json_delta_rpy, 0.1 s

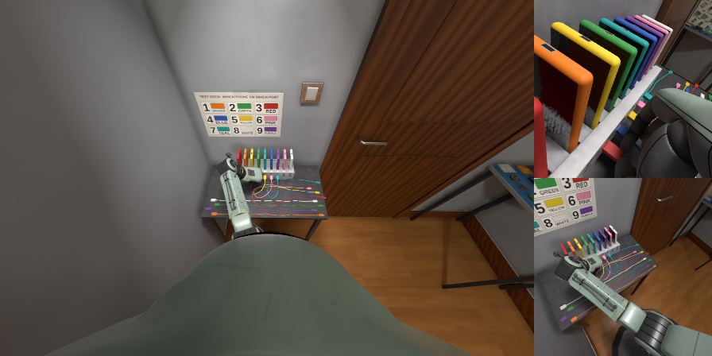R 675 94 811, 22 10 -97, 21 -98 -6, 1, tips 19 41 130, 24 69 131, 8 54 77, -14 52 68. Base. Camera 98 1 1644, 58 1 -82, 2 -100 0

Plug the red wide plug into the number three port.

{"arm": {"position": {"x": -1.2, "y": -0.4, "z": 0.2}, "grip": 0.00, "thumb": {"thumb_x": -1.4, "thumb_y": -4.3, "thumb_z": 3.1}, "index": {"index_x": -1.0, "index_y": 3.3, "index_z": 2.3}}}
